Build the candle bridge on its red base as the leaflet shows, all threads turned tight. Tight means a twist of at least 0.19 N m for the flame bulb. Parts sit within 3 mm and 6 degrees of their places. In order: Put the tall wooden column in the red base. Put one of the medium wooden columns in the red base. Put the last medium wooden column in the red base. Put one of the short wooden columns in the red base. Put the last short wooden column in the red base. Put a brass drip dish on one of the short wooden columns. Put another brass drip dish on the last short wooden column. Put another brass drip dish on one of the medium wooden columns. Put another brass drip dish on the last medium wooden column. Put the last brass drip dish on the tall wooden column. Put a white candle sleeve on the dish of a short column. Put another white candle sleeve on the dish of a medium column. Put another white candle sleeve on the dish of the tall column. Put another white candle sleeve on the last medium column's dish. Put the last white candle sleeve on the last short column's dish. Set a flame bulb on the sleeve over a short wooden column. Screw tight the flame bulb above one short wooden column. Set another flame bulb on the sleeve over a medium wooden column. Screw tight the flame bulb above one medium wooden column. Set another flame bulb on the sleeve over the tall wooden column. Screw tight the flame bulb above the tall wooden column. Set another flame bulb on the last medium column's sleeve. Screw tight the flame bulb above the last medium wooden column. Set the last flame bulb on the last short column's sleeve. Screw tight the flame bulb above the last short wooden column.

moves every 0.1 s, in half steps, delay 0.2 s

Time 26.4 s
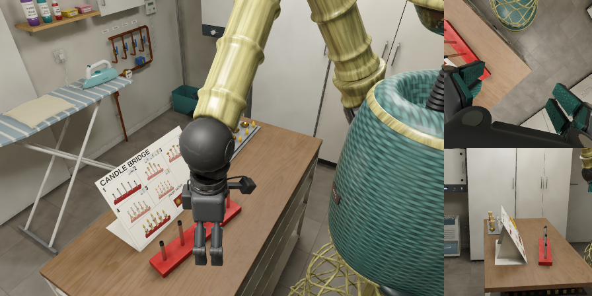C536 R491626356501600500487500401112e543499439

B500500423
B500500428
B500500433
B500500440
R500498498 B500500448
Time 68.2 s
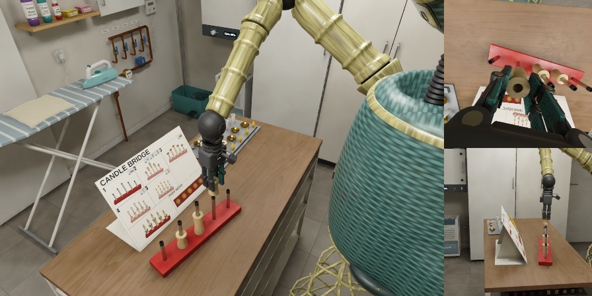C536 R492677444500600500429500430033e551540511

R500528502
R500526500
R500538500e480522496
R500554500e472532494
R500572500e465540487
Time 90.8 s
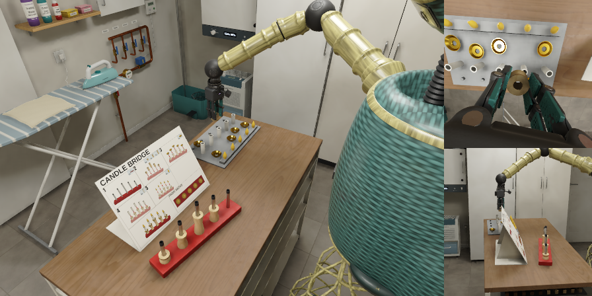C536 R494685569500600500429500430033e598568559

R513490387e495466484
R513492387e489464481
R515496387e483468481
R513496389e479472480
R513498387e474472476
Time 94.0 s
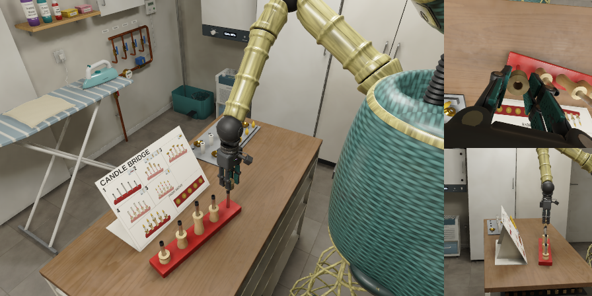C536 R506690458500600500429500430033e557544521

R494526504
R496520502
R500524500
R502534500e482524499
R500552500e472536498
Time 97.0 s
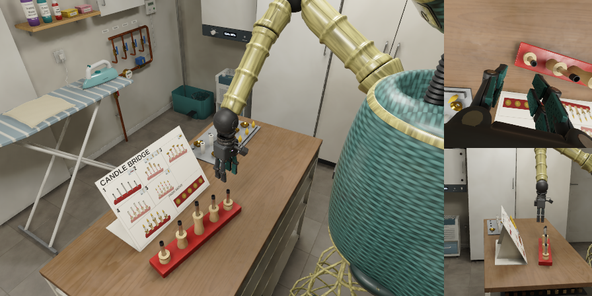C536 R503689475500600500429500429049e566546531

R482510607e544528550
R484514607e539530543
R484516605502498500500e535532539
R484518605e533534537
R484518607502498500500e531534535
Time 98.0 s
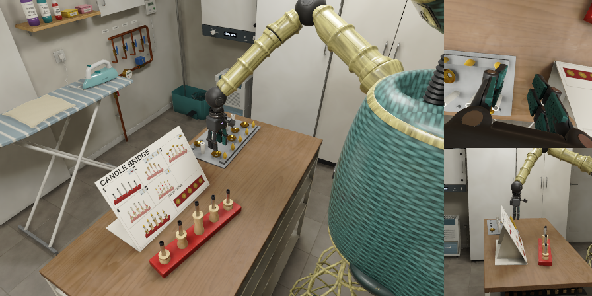C536 R495698533500600500432500427049e586565553

R488534573
R491534543
R494524520
R498512504
hold
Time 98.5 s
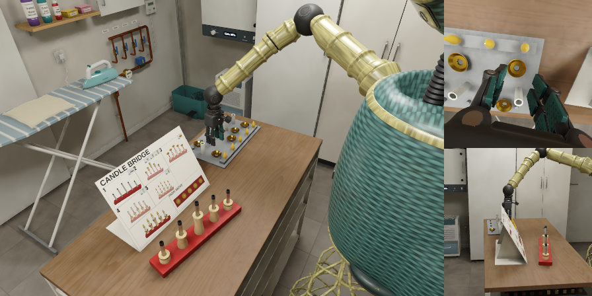C536 R492707550501600500432500426049e586574556

R500498498
hold
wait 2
R500498496
hold
R500498498
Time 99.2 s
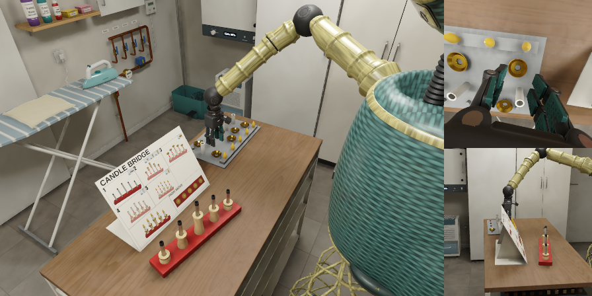C536 R492707550500600500432500426049e586574556

hold
hold
R504514498500500500516
R508532499
R508548499e492530505
R504556500
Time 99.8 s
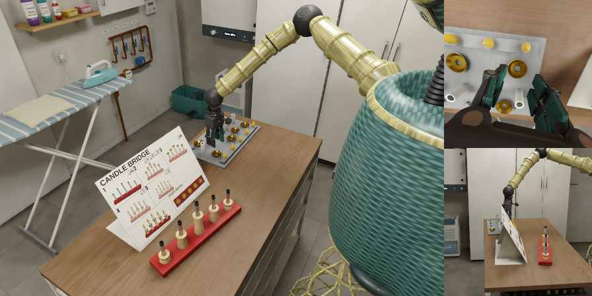C536 R493710549500600500432500426062e585575556

R502564500
R500560498
R500548496
R500532498
R500514500e502516504
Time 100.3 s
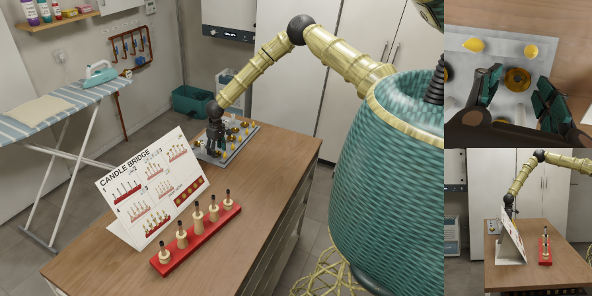C536 R494724549501600500432500426065e581583556

Re506508504
hold
hold
R500500498500500500460
R500500498500500500460
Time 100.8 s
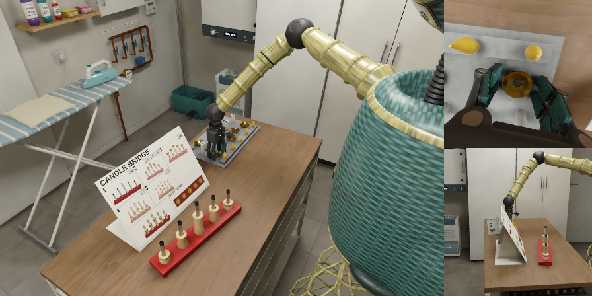C536 R494727549500600500432500427065e580586556

R500500500500500500460
R500498500500500500460
R500496500500500500490
R500478498500500500490
R500458498500500500490
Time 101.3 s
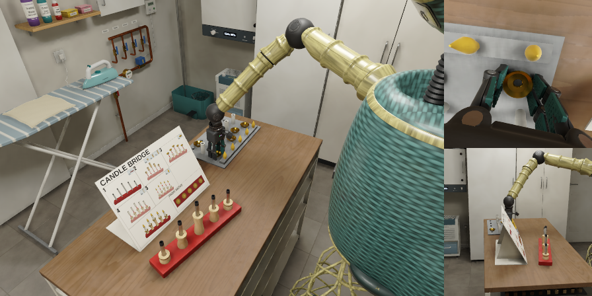C536 R494727550500600500432500426048e580586556

R498430500
R500414496e532452502
R503412482e530450500
R509424467e524450496
R509434440e513450489
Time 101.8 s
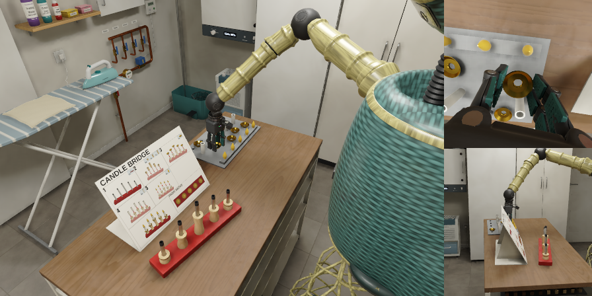C536 R494710548500600500432500426047e586575556

R510446419
R507452404
R504458400e482456475
R500464398498502500500e476462472
R498468398e470466470
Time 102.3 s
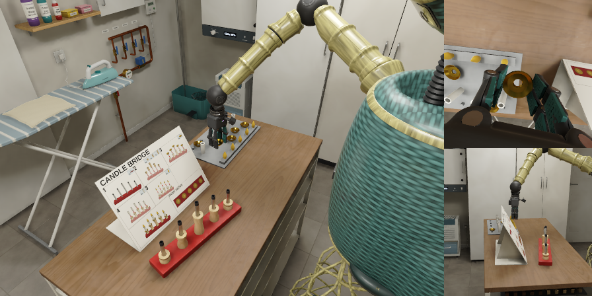C536 R496695527500600501432500426047e585561551

R494470395e463468463
R490472393e459470461
R486476395500502500500e453474456
R484476394e451474454
R482480396e450478452
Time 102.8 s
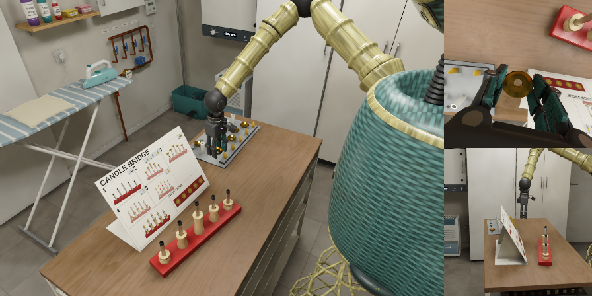C536 R494687499500600500431500427047e575552541

R478480398e448482450
R476482398e446484446
R474482396498502500500e444486442
R472486396e445490440
R468486395e443494437
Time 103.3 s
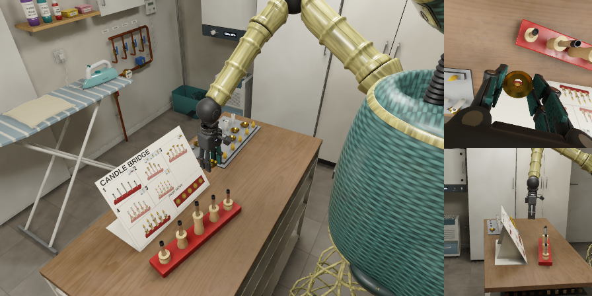C536 R488682471500600500431500428047e560546526

R464490399e443498437
R462490401e445502436
R460494401e445506434
R457494402500502502500e447510432
R455498404e447514432
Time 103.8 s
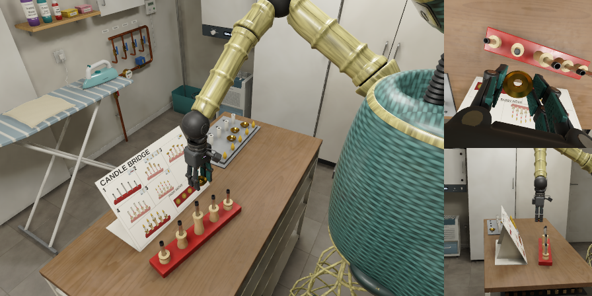C536 R478679444501600500430501428047e544546508

R451500404e447518430
R447504408e449524430
R445510409498502500500e449532430
R443516411e449536428
R440524415e451542428
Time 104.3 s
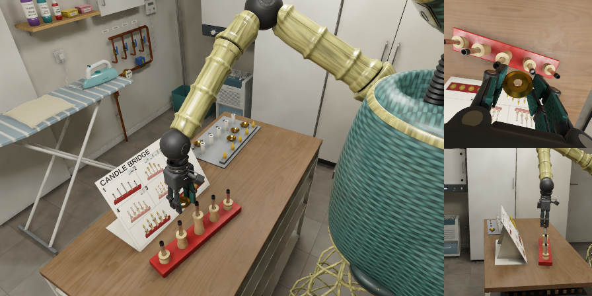C536 R464680419501600500429501429047e530552489

R443538427e455550434
R450548442500500502500e460556445
R467546465e471544462
R483540485e483530481
R496522498e492514493
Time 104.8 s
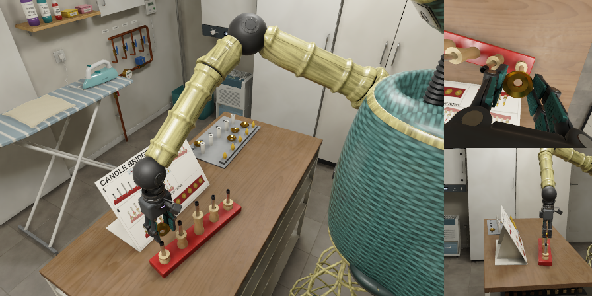C536 R450690402501600500429501430047e518565473

Re500502500
hold
hold
hold
hold
R500500502
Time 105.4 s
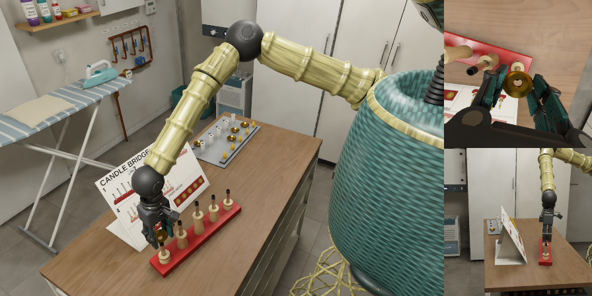C536 R449693401500600500429500430047e517567472

hold
R498500502
hold
hold
hold
R504514498
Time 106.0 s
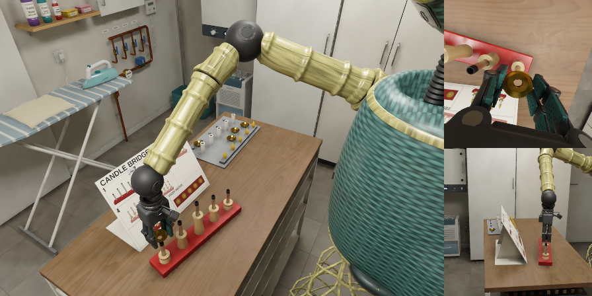C536 R449693402500600500429500430047e517567473

R504526498
R502528498
R500522500
R502528502e492522499
R502538502e490528497
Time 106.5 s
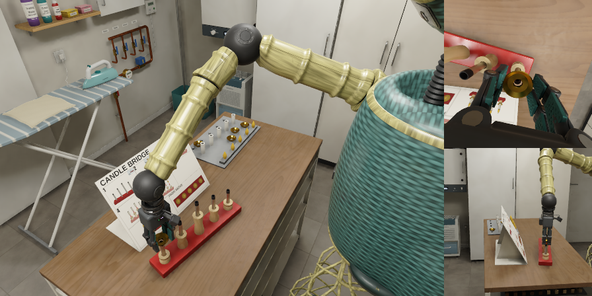C536 R449698401500600500429500430047e516569471

R500554500e487538491
R500564498e485542487
R500556498e487536487
R500536500e490528493
R502518500500500500500e496514498
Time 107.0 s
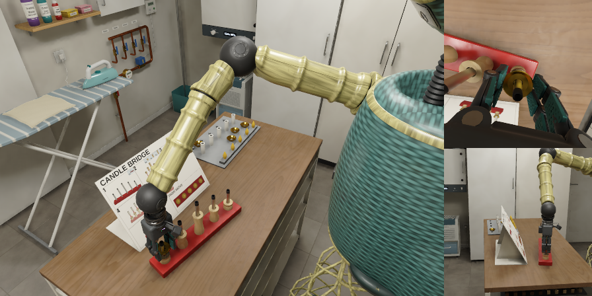C536 R449712401501600500429500430047e513579469

hold
hold
hold
R500500500500500500515
hold
hold
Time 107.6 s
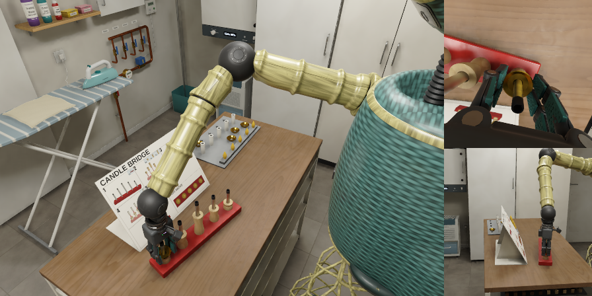C536 R449714402501600500429501430048e512580469

hold
R500488500
R500470500
R500444500
R502420500e517450515
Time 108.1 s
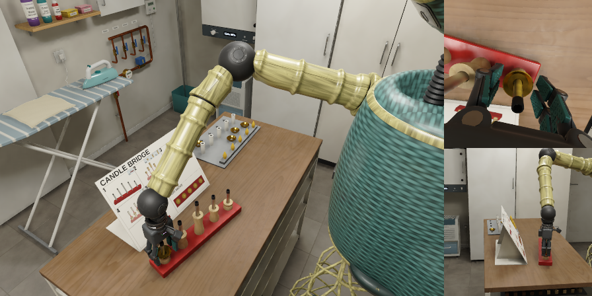C536 R449713402501600500429501430063e513578469

R502404506e522444524
R505402516e528440530
R513412537e533442543
R521428564500498500500e539446561
R529446587500496500500e544454574
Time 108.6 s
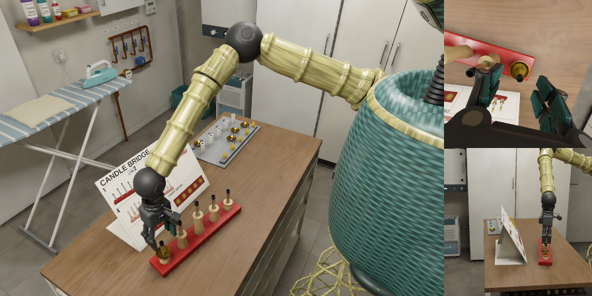C536 R450690404500600500429500430063e520563476

R533462595500494498500e546464578
R532474599500494498500e548472580
R532480599500494498500e548478578
R534486601500494498500e550482578
R536488601500494500500e552486576
